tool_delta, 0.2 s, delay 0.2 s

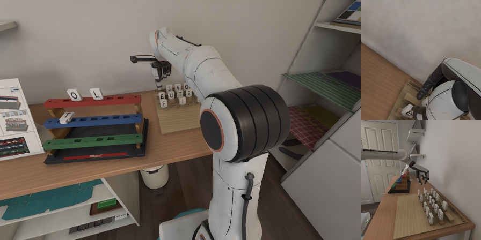R -117 367 696, -3 99 11, -24 -11 96, 5, tips 21 47 177, 22 86 178, 9 62 105, -14 57 94, -30 55 85. Base. Camera 498, 0 66 75, 100 0 0

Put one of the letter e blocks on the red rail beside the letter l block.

R485506524499500499501t500500500i500499500m500501500r500500500l500500500 B500500500
